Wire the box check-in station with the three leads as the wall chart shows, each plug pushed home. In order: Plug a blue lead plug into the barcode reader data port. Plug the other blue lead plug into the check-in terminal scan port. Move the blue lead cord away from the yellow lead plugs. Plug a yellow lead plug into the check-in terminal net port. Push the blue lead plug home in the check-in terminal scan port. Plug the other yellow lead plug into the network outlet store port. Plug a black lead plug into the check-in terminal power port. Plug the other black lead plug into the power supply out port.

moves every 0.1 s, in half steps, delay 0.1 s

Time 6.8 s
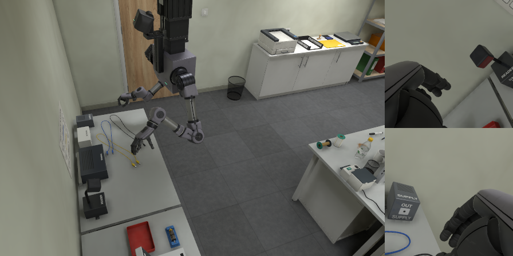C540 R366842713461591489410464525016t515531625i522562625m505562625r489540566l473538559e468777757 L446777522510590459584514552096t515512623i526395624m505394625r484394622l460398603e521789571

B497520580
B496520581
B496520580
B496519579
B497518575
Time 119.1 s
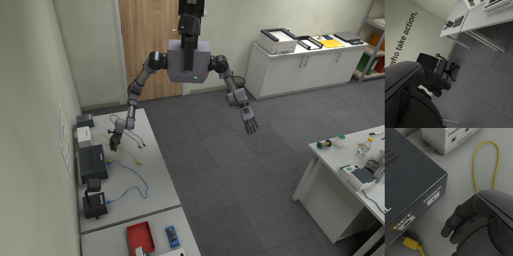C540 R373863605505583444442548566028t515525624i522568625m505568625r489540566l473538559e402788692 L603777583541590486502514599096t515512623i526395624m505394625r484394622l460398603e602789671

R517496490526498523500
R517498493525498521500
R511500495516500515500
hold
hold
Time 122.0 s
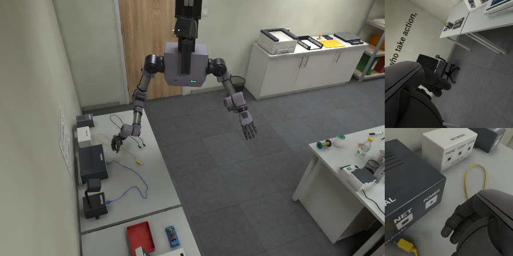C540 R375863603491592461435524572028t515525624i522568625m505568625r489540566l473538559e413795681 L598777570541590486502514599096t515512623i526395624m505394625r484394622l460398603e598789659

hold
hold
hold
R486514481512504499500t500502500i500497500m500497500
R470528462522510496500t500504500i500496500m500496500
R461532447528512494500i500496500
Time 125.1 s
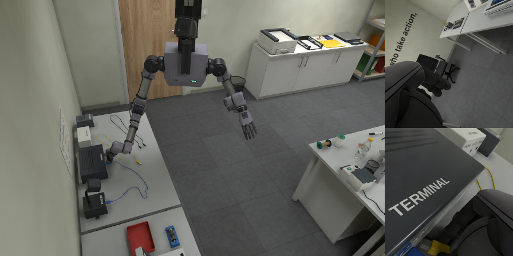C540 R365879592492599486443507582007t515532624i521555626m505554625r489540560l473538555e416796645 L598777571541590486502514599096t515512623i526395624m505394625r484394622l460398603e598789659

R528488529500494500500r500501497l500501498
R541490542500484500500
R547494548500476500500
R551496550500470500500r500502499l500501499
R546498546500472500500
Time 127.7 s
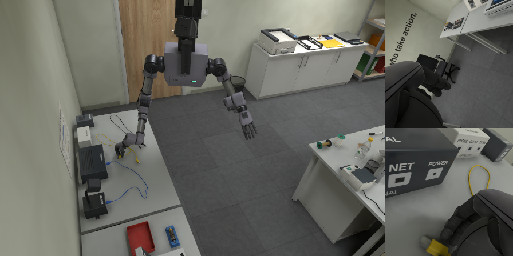C540 R381879607497599485423507564021t515528624i522565625m505564625r489541565l473537559e423799671 L598777571541590486502514599096t515512623i526395624m505394625r484394622l460398603e598789659

R512470499508500511500
R522474496515500521500
R530480493519500526500
R530484493517500527500
R528484494518500529500
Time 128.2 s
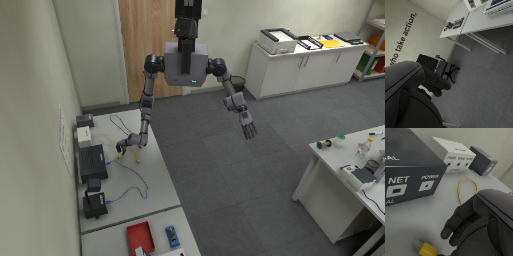C540 R385871607484599494423491564020t515529624i522565625m505564625r489540566l473537560e430801669 L598777571541590486502514599096t515512623i526395624m505394625r484394622l460398603e598789659

R526486496517500527500
R516492495512498516500
hold
hold
hold
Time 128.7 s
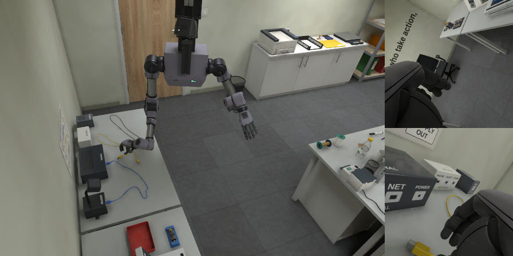C540 R389868606467594505426471561020t515529624i522565625m505564625r489540566l473537560e438802663 L598777570541590486502514599096t515512623i526395624m505394625r484394622l460398603e598789659

R475510506495502489500t500501500m500498500
R448520513489502481500t500504500i500497500m500495500
R431526518486502478500
R445530516489502478500t500504500i500497500m500495500
R469532508494500485500t500504500i500497500
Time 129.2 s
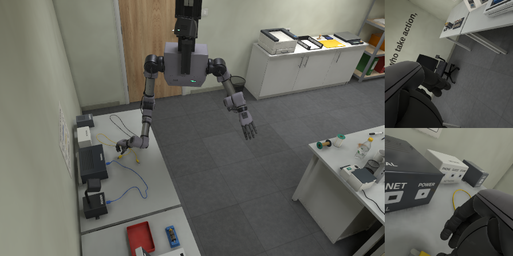C540 R380872608477597499424483563014t515532624i522563625m505560625r489540566l473537560e429801666 L598777571540590486502514599096t515512623i526395624m505394625r484394622l460398603e598789659

R487530502t500504500i500497500
R502518499i500496500
Rt500500499i500501500m500499500
R505498496t500504499i500499500m500497499l500500499
R505496496499500498500t500500501m500499500l500501500
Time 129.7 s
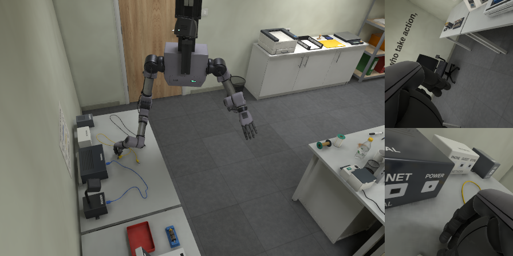C540 R377878609484599497423490563006t515537624i521559625m505557625r489540566l473537560e425800666 L598777571541590486502514599096t515512623i526395624m505394625r484394622l460398603e598789659

R505494496496500498500t500499500i500500501
R503494498495500496500t501505498i500497499m500498499r500500499l500500499
R503496498496500495500t500499500i500498500m500501500r500500501l500499500
R504496495495500494500
R505496494495500494500l500500501
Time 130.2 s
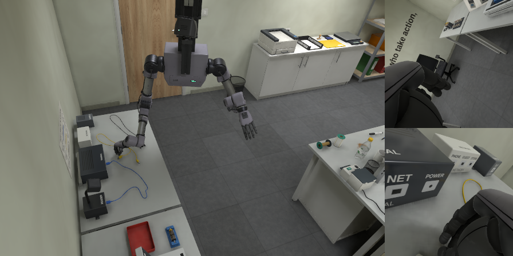C540 R378877608486599494423493564001t516540623i521557625m505555624r489540565l473538559e425800667 L598777571541590486502514599096t515512623i526395624m505394625r484394622l460398603e598789659

R505498496495500494500
R506498495493500490500
R506500495488500487500
R504500495485500483500
R505502496483500480500
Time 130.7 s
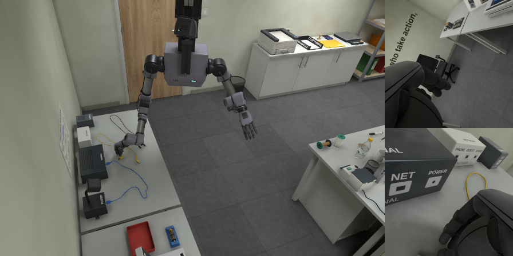C540 R380876607494599487423504564005t515537624i521557625m505556625r489540566l473538560e423799670 L598777570541590486502514599096t515512623i526395624m505394625r484394622l460398603e598789659

R505504496482500479500
R505506496481500477500
R505504496482498476500
R506504495484496477500
R510502490482494479500
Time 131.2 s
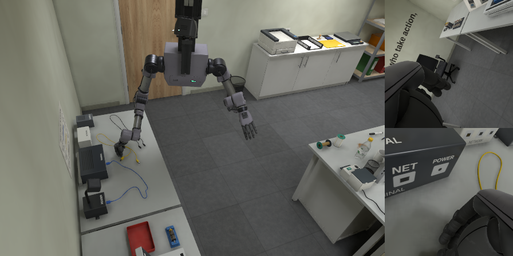C540 R382877605513595472426529561005t515537624i521557625m505556625r489540566l473538560e415796677 L598777571541590486502514599096t515512623i526395624m505394625r484394622l460398603e598789659

R512500489484492482500t500498500i500502500m500503500
R509498491493492490500t500494500i501506500m500506500
R504500495500494500500t500491500i501509500m500509500
R506502495506496508500
R506502495509498513500
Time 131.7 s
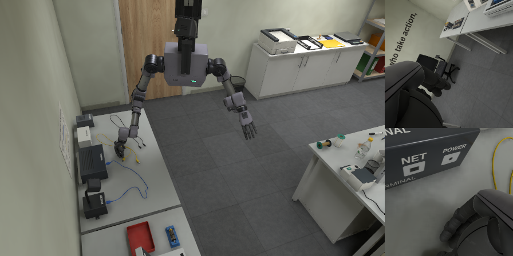C540 R384877603526590464427542553016t515532624i522562625m505562625r489540566l473538560e411794681 L598777571541590486502514599096t515512623i526395624m505394625r484394622l460398603e598789659

R510502493512500516500
R509504491513500518500
R509504491514500519500
R508504494514500519500
hold
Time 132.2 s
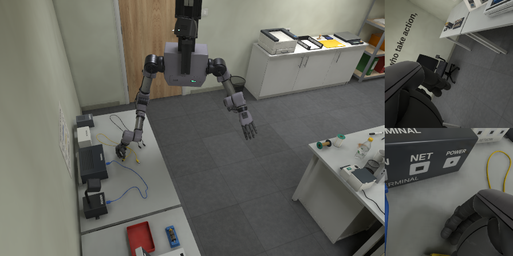C540 R386878601513596474421526556024t515527624i522566625m505566625r489540566l473538560e420798674 L598777571541590486502514599096t515512623i526395624m505394625r484394622l460398603e598789659

R504506499
R503508500501502502500
Rt500498501
hold
R501504502t501497501i500499500m500499500
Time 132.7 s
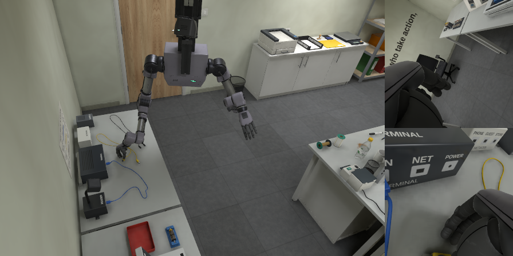C540 R386878601507597478420519557022t515529624i522566625m505566625r489540566l473538560e423799672 L598777571541590486502514599096t515512623i526395624m505394625r484394622l460398603e598789659

R503488500t500497501i500495500m500496500
R506474501502498503500t500499500i500499500m500501500
R513470501508492514500t500506499i500498499m500498499r500500499l500500499
R521476502510486525500t501512498i500497499m500496499r500500497l500500497
R528484502511484529500t500500501i500499500m500499500r500499500l500500501
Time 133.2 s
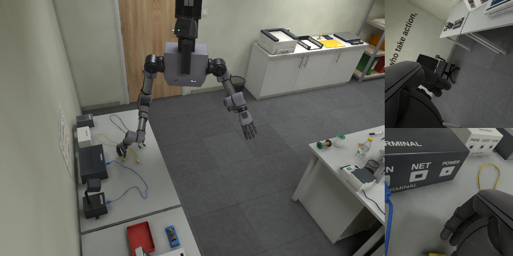C540 R387873601504598480418515556021t515528624i522564625m505565625r489540566l473538560e425799673 L598777571541590486502514599096t515512623i526395624m505394625r484394622l460398603e598789659

R530488503512484531500t500500501i500499501m500498501l500500501
R528490504514484532500t500501500r500500501l500500501
R528490504514484532500t501509497i500496499m500496499r500501498l500500498
R528490504514484529500t500501500i500499500m500499500r500501500l500501500
R527492503513484528500t499497501m500501500r500500501l500500501
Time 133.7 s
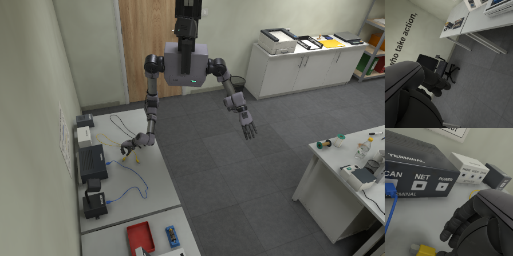C540 R394870602479597491411485543011t516535623i522561625m505561625r489540565l473538559e439801672 L598777571541590486502514599096t515512623i526395624m505394625r484394622l460398603e598789659

R518496501509490519500l500500501
hold
Rt500499500
hold
hold
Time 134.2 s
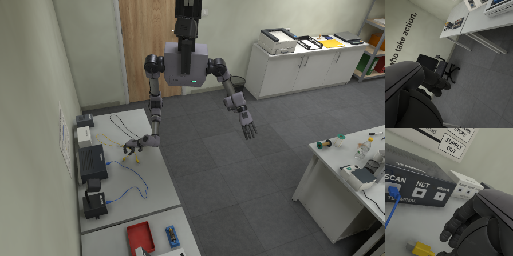C540 R397868603467594495411471535014t515532624i522561625m505562625r489540566l473538559e445801671 L598777571541590486502514599096t515512623i526395624m505394625r484394622l460398603e598789659

hold
hold
R498498501
hold
R498500501
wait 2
R493510490510494503500
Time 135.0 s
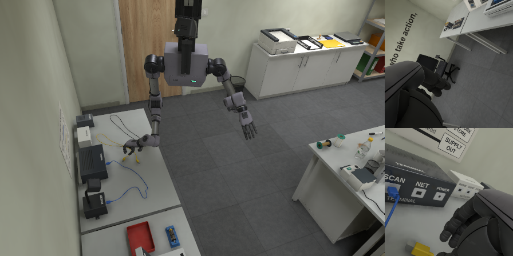C540 R397868603467594495411471535014t515532624i522561625m505562625r489540566l473538559e445801672 L598777571541590486502514599096t515512623i526395624m505394625r484394622l460398603e598789659

R486520481519490506500
R482526476522490506500
R488528479517492507500
R493526490512494506500
R498522497506498505500
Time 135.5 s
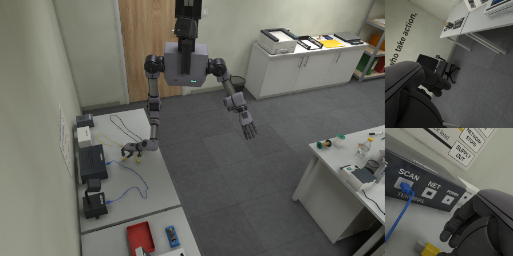C540 R393873599463593505411462525014t515532624i522561625m505562625r489540566l473538559e443802662 L598777570541590486502514599096t515512623i526395624m505394625r484394622l460398603e598789659

R500514500
hold
hold
hold
R500502500
R499504498
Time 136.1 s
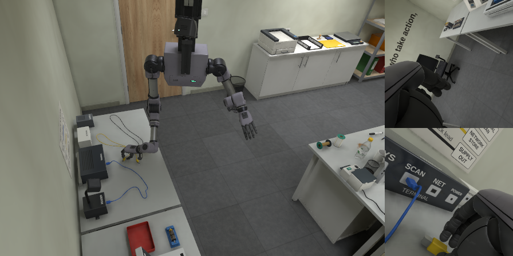C540 R393877599460591508411460523014t515532624i522561625m505562625r489540566l473538559e443801659 L598777571541590486502514599096t515512623i526395624m505394625r484394622l460398603e598789659

R499506498
R500506500
R500506500
R500506500
R500500500
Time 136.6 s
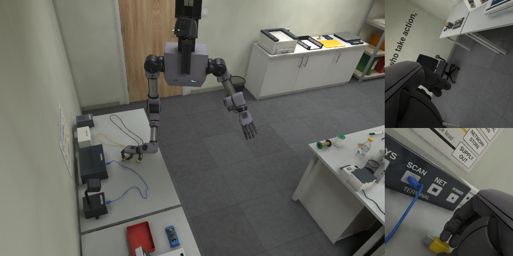C540 R393878599460591508412460523014t515532624i522561625m505562625r489540566l473538559e443801658 L598777571541590486502514599096t515512623i526395624m505394625r484394622l460398603e598789659

hold
Rm500499501
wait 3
R501502502500498500500
R501504502
R500504503500500503500
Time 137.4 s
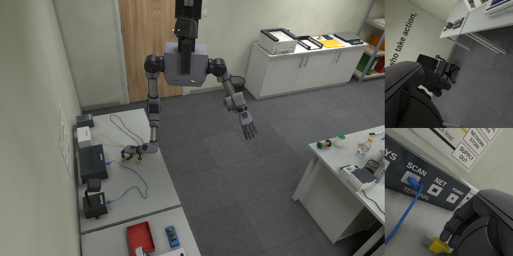C540 R393877599460591508411459523014t515532624i522561625m505561625r489540566l473538559e443801658 L598777571541590486502514599096t515512623i526395624m505394625r484394622l460398603e598789659

R497502502500500503500
R494502502m500501500
R491502504
R488504504500500497500
R490502503498500494500
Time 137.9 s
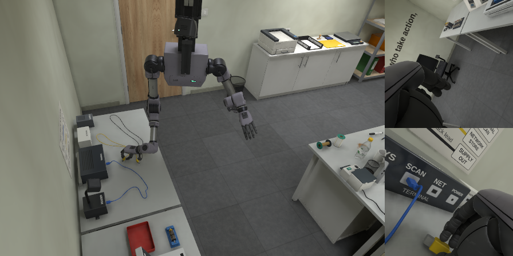C540 R392877599459591507412458522014t515532624i522561625m505562625r489540566l473538559e442801658 L598777571541590486502514599096t515512623i526395624m505394625r484394622l460398603e598789659

hold
hold
hold
hold
hold
